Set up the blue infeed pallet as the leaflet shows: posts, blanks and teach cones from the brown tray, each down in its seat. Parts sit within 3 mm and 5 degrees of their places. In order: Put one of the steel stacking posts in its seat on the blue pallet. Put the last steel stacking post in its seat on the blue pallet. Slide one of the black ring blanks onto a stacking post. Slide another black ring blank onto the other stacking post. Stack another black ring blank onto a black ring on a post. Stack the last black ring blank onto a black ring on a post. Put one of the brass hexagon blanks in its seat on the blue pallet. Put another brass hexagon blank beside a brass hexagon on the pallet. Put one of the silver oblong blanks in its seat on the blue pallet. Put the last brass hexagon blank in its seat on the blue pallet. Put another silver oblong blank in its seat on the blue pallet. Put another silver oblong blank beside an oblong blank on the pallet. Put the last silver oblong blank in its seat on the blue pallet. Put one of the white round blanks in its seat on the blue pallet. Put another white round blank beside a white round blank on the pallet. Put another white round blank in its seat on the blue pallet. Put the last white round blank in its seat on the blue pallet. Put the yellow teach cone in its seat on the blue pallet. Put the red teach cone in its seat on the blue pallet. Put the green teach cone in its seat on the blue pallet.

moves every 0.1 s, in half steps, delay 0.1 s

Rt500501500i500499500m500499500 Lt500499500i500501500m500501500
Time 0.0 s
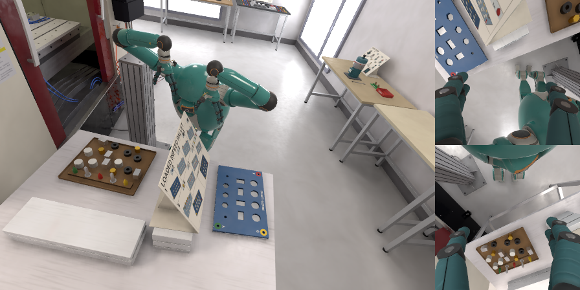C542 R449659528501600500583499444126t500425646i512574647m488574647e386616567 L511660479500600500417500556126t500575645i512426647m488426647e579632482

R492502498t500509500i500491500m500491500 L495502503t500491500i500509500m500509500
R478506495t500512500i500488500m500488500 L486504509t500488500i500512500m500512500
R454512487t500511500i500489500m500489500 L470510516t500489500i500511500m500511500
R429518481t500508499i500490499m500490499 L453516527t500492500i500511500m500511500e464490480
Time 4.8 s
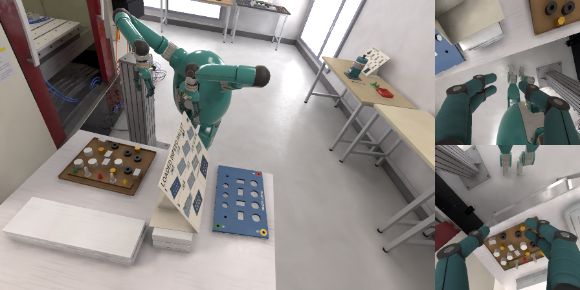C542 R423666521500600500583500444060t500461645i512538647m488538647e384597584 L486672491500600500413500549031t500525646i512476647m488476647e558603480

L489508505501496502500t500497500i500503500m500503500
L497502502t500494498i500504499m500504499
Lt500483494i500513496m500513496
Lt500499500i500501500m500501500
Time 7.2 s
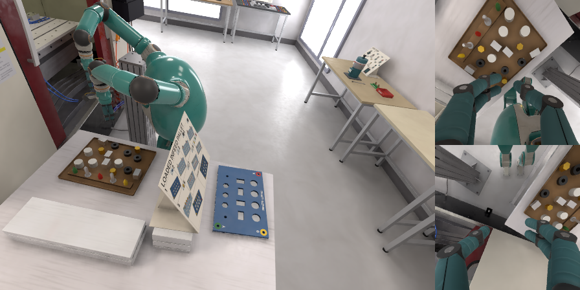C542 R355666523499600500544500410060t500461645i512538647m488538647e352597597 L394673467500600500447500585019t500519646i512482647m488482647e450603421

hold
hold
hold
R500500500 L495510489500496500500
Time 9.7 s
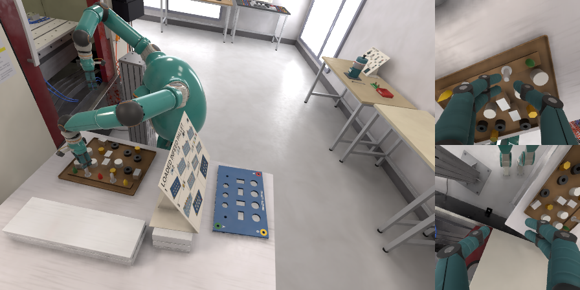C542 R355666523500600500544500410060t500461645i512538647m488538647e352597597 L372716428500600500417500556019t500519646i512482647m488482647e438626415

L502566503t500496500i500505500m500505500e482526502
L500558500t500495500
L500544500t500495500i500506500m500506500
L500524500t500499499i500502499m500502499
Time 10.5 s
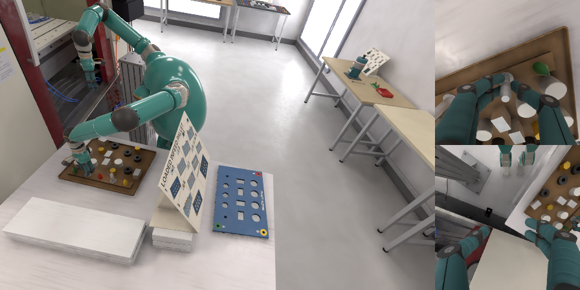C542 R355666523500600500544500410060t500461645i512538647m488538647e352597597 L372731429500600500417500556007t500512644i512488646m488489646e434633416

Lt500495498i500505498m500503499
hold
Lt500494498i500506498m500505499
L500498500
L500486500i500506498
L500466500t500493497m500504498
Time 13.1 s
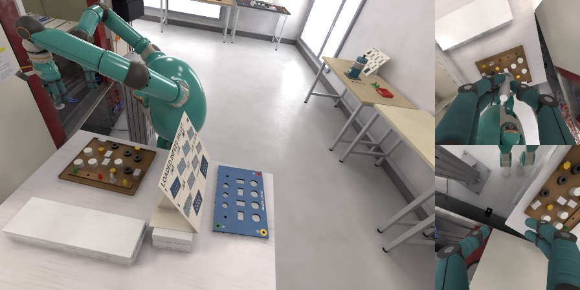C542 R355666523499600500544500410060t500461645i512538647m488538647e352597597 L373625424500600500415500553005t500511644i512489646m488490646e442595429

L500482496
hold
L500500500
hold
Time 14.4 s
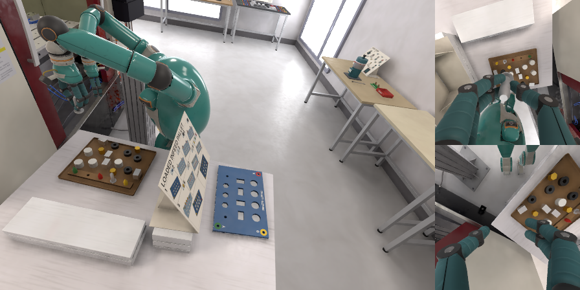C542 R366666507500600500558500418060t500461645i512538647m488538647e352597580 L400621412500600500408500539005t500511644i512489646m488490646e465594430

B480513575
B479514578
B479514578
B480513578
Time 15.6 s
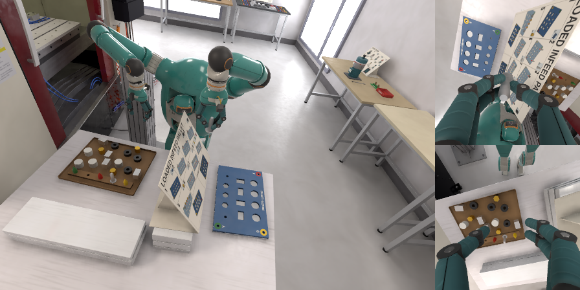C542 R431666468499600500594501466060t500461645i512538647m488538647e378597519 L513621409500600500402500479005t500511644i512489646m488490646e555594461

hold
hold
hold
hold
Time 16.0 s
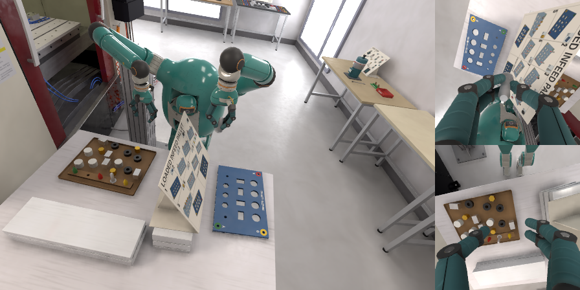C542 R435666466499600500595501469060t500461645i512538647m488538647e380597516 L519621410500600500403500476005t500511644i512489646m488490646e559594464

hold
hold
hold
hold
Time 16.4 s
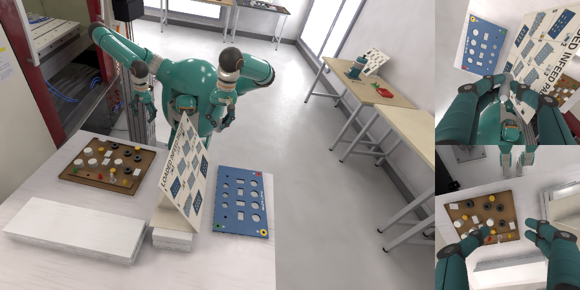C542 R435666466500600500595500469060t500461645i512538647m488538647e380597516 L519621410500600500403500476005t500511644i512489646m488490646e559594464

L502514496
L509530492
L519558485
L525578480500498500500
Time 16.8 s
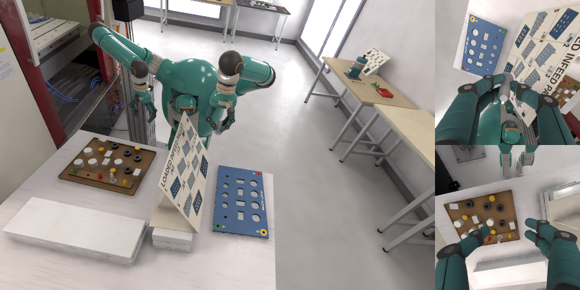C542 R435666466500600500595500469060t500461645i512538647m488538647e380597516 L520624409501600500403501476005t500511644i512489646m488490646e561595463

L529592475
L528594473499498503500
L528598473
L529598475e525532491
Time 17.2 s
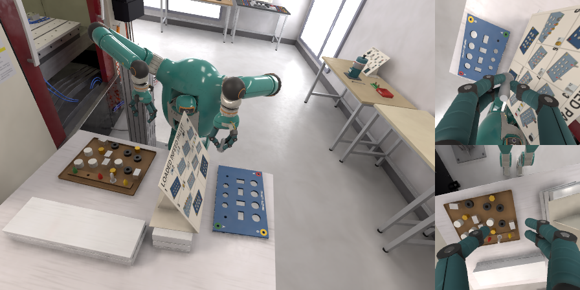C542 R435666466500600500595500469060t500461645i512538647m488538647e380597516 L525643404500600500403500475005t500511644i512489646m488490646e569603461

L529598475500498500500e522532493
L527594476e517534489
L529596475e516534492
L528596473498498501500
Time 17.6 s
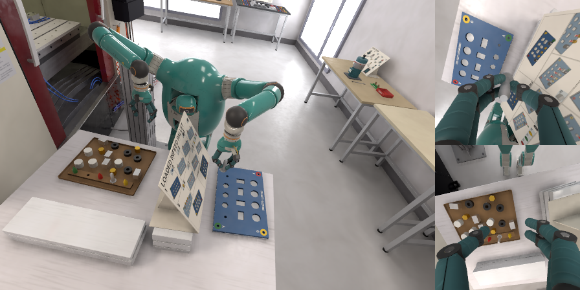C542 R435666466500600500595500469060t500461645i512538647m488538647e380597516 L531664398500600500403500474005t500511644i512489646m488490646e574610459

L528596473
L529596475
L529598475498498501500
L529596475
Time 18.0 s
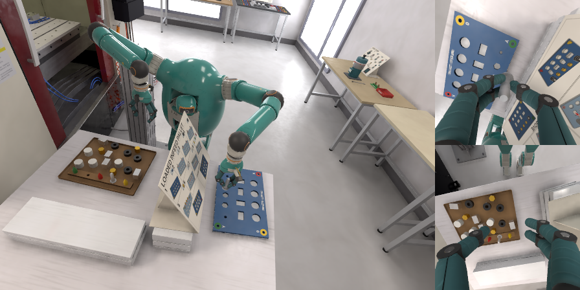C542 R435666466500600500595500469060t500461645i512538647m488538647e380597516 L538685393499600500404500473005t500511644i512489646m488490646e576619456

L526598477
L520598480500498500500e487540482
L515598486
L511592491
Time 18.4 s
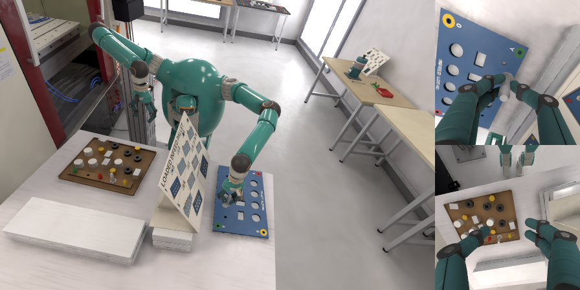C542 R435666466500600500595500469060t500461645i512538647m488538647e380597516 L544709387499600500404499472005t500511644i512489646m488490646e573631451

L505570497498500501500
L502544499
L500520500
hold
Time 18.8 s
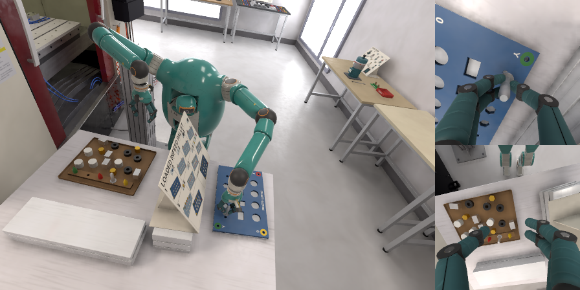C542 R435666466500600500595500469060t500461645i512538647m488538647e380597516 L545722386499600500404499472005t500511644i512489646m488490646e572636450

hold
L500498500
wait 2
L500510500503500493500
L502520499506500487500
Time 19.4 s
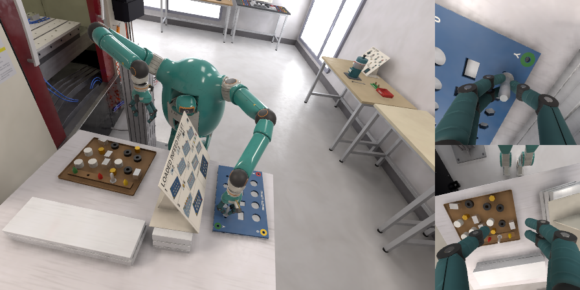C542 R435666466500600500595500469060t500461645i512538647m488538647e380597516 L545723386499600500404499472005t500511644i512489646m488490646e572637450

L500522500505500490500
L499516498
L500516500
L500516500
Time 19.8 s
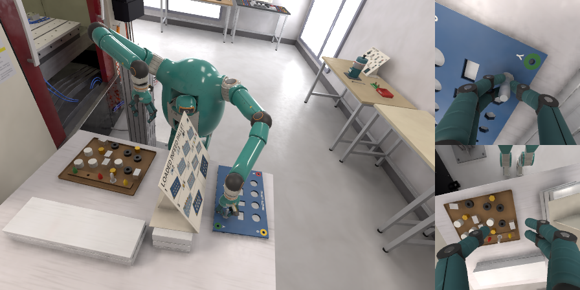C542 R435666466500600500595500469060t500461645i512538647m488538647e380597516 L545728386505600502404506472005t500511644i512489646m488490646e568639448

L500512500
hold
hold
R491508494t500504500i500496500m500496500 L500500500t500494498i500507497m500505499
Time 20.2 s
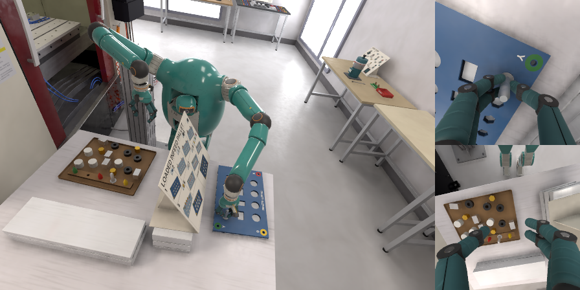C542 R435666466500600500595500469060t500461645i512538647m488538647e380597516 L545729386505600502404506472004t500511644i512489646m488490646e568641447

R481516486t500512500i500488500m500488500 L500498500t500498499i500503499m500502499
R467530474500502500500t500512500i500488500m500488500 Lt500501500i500499500m500499500
R453542463500504500500t500512500i500488500m500488500 L500496500t500502500i500498500m500498500
R447548458500504500500t500509500i500492500m500492500 L500484500t500503500i500497500m500496500
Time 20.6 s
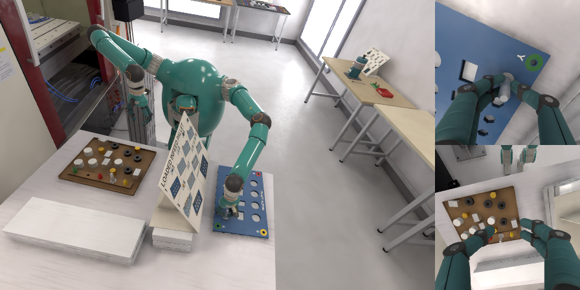C542 R430671462500600500595500468039t500471646i512528647m488528647e378599515 L545729386505600502404506472007t500513645i512488646m488489646e568641447

R449546461500504500500t500509497i500493498m500493498 L500464500i500497500
R462534470t500503500i500497500m500497500e493518493 L498440501499500503500
R477522482t500507498i500494498m500494498e498508497 L500422507498498504500t500503500i500496500m500497500
R490510492t500517494i500486496m500486496 L496410524497496507500t500512500i500488500m500488500
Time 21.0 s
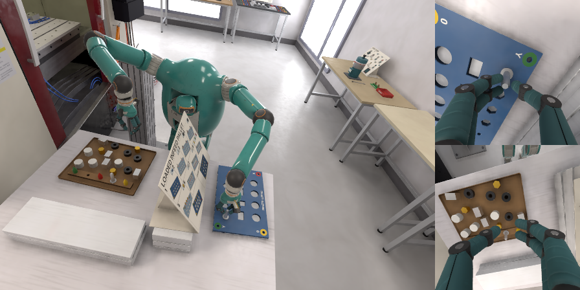C542 R420680455500600500594500466024t500480644i512520646m488520646e375606513 L544720386504600502404504472013t500515645i512485646m488486646e570636449

Rt500502500i500498500m500498500 L492410543497494507500t500517501i500484500m500483501
Rt500509497i500492498m500492498 L485422566500492504500
Rt500491504i500506503m500506503 L481432583501488502500
L478440589500486500500t500504500m500496500
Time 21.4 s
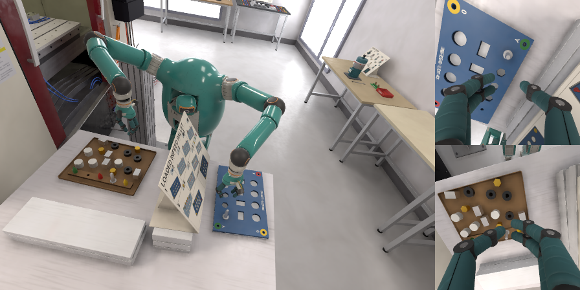C542 R419680454499600500594501466006t500489642i512512644m488512644e375606513 L541700400500600500406500465045t500532646i512469647m488470647e582622459

L480442591502486499500
L480442591503486501500t500501500e533466541
L480442591503486501500
L478442592503486501500
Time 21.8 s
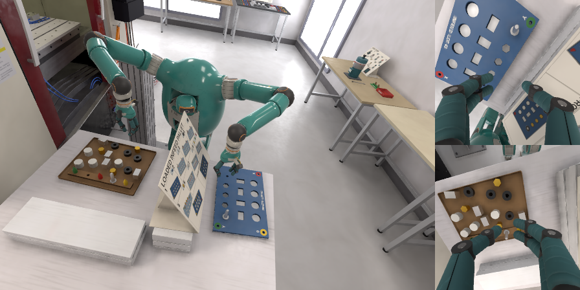C542 R419681454500600500594501466019t500481645i512518647m488518647e375606513 L537689417500600499410500457048t500533646i512468647m488468647e589616466

L478442589502488499500
L478442589502488499500
L477442590503486501500
L477442590503486501500
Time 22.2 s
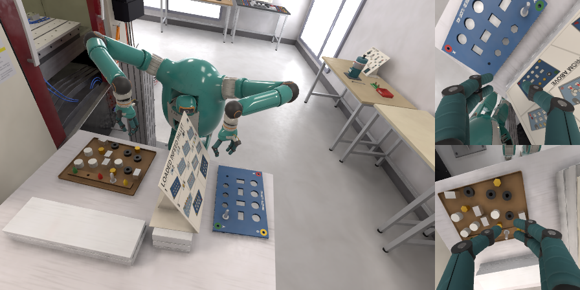C542 R419680454499600500594501466020t500481645i512518647m488518647e375606513 L532675439500600499415499447048t500533646i512468647m488468647e597612476

L478442592503486501500
L478442592502486499500
L478442592502486499500e497474518
L477444588503486501500
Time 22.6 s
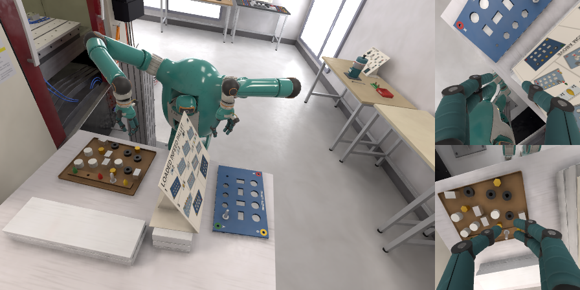C542 R419680454499600500594501466020t500481645i512518647m488518647e375606513 L528664456500600499420499440048t500533646i512468647m488468647e598610480

L479446582504488500500
L485460562504492500500
L490474540503494501500
L494486520
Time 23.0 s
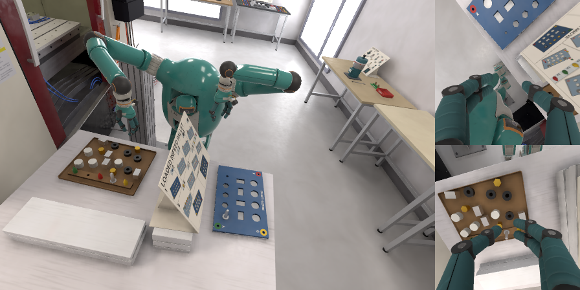C542 R419680454499600500594501466020t500481645i512518647m488518647e375606513 L524655472500600499425500434048t500533646i512468647m488468647e597605483

hold
hold
hold
B499498505
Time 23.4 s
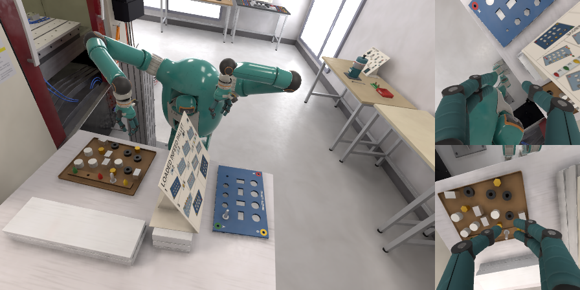C542 R419680454499600500594501466020t500481645i512518647m488518647e375606513 L524653473500600500426500433048t500533646i512468647m488468647e597604483

B495494519
B490488537
B487484549
B487483550
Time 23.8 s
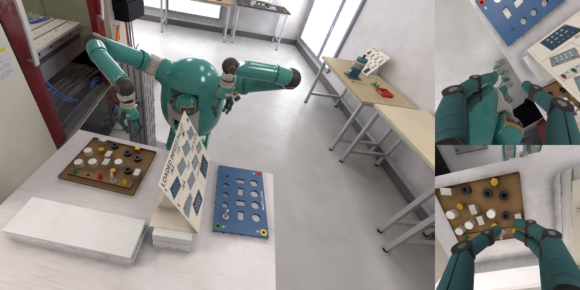C542 R424680453499600500596501473020t500481645i512518647m488518647e376606509 L527654480500600500431500428048t500533646i512468647m488468647e599604492

B489486542
B494492525
hold
hold
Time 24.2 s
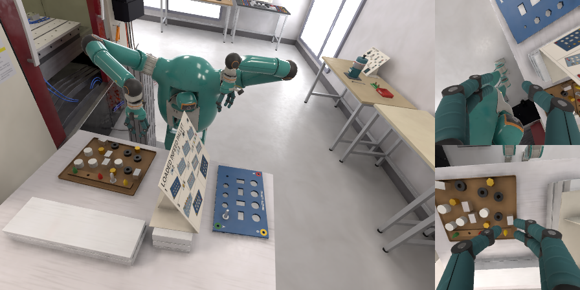C542 R431680453499600500599500483020t500481645i512518647m488518647e377606502 L530653490500600500439500421048t500533646i512468647m488468647e601604512

hold
hold
hold
hold
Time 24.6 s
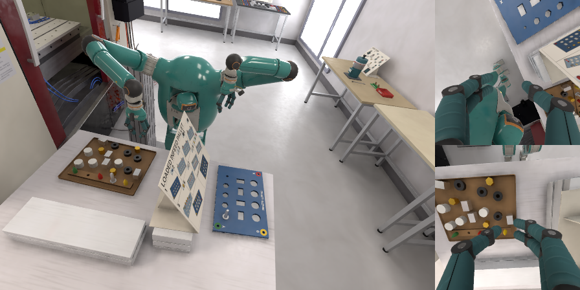C542 R431680452499600500599501483020t500481645i512518647m488518647e377606502 L531653489500600500439500421048t500533646i512468647m488468647e601604511

hold
R491510489 L486508497500498500500
R481520477500502500500 L466516495500496500500
R464538459500504500500 L438528492500492500500
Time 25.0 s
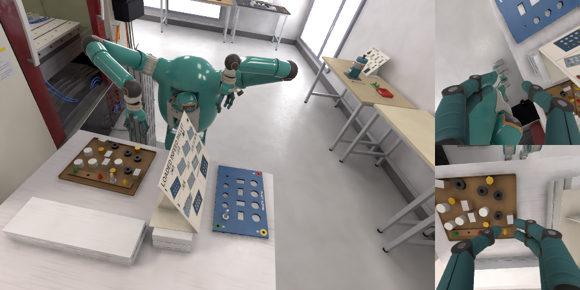C542 R430682451499600500599501483020t500481645i512518647m488518647e377607502 L529654489500600500440500420048t500533646i512468647m488468647e600604511

R450552444500504500500 L414538488500488500500
R442560435500504500500 L404544487500486500500e412458432
R440560431499504498500 L399544486501486502500e403460436
R441560433499506498500 L400544488501486502500
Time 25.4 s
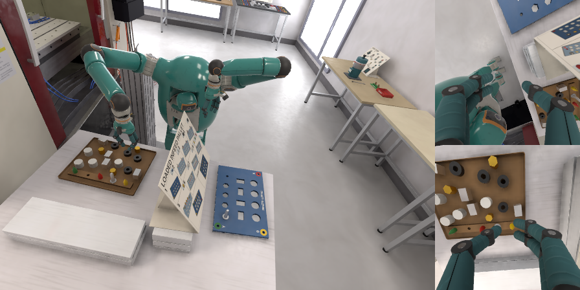C542 R417694437500600501598500479020t500481645i512518647m488518647e376617497 L508664486501600501448501415048t500533646i512468647m488468647e580594495

R444562434e513546473 L400544488498486501500
R449570438498504501500 L399546486498486501500
R456572450498504501500 L399546486499486503500
R472560468 L399546486501486502500
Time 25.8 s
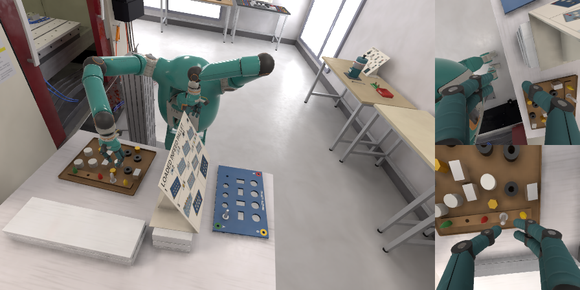C542 R407707425500600501597500476020t500481645i512518647m488518647e379626492 L489672484501600500456501410048t500533646i512468647m488468647e562591486

R489540486 L399544486499486503500
R498520497 L400544488499486503500e391516477
L400544488498486501500e393518485
R500500500 L399544486498486501500e394526489
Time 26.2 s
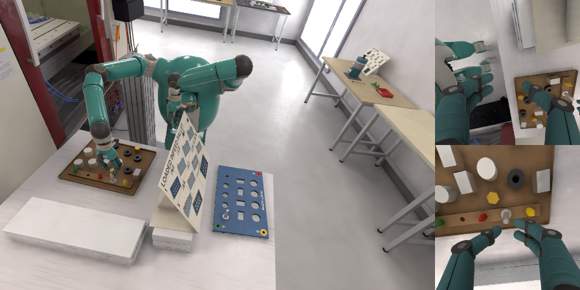C542 R404715422500600500597500476020t500481645i512518647m488518647e380633489 L467682481500600500465501406048t500533646i512468647m488468647e538594478

L400546485501486502500e399538490
L400544485501486502500
L402544487498488501500
L402546487498488501500
